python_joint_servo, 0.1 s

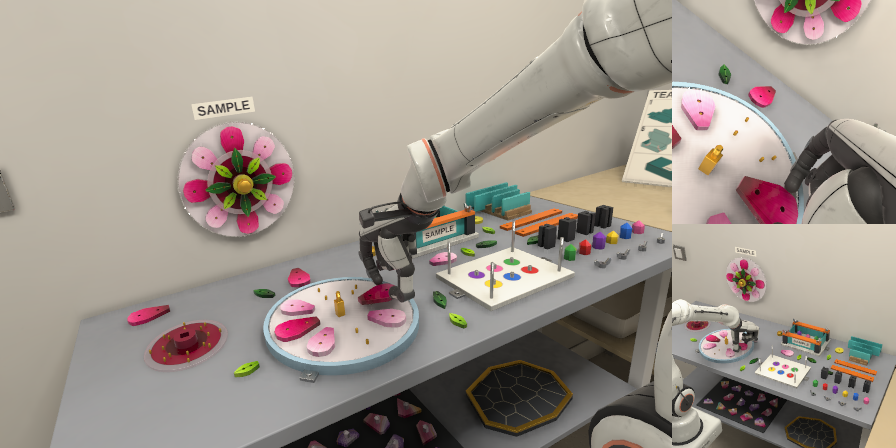R joints 1 -11 130 -4 28 -12, 540 16 30, 0 0 -100, 100 2 0, 23, tips 24 37 155, 24 97 156, 9 64 89, -14 60 80, -31 60 73. Torso joints 364. Base. Camera -64 338 426, 88 -34 -34, -39 -91 -11
arm.servo_j([0.022, -0.193, 2.276, -0.062, 0.483, -0.218])
arm.gripper.move(0.023)
arm.move_thumb(0.024, 0.037, 0.155)
arm.move_index(0.024, 0.097, 0.156)
arm.move_middle(0.009, 0.064, 0.089)
arm.move_ring(-0.014, 0.060, 0.080)
arm.move_little(-0.031, 0.060, 0.073)
torso.move(0.364)
base.move(0.000, 0.000, 0.000)

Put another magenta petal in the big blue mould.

arm.servo_j([0.025, -0.185, 2.286, -0.048, 0.460, -0.222])
arm.gripper.move(0.007)
arm.move_thumb(0.025, 0.052, 0.150)
arm.move_index(0.026, 0.083, 0.150)
arm.move_ring(-0.015, 0.060, 0.080)
arm.move_little(-0.030, 0.059, 0.073)
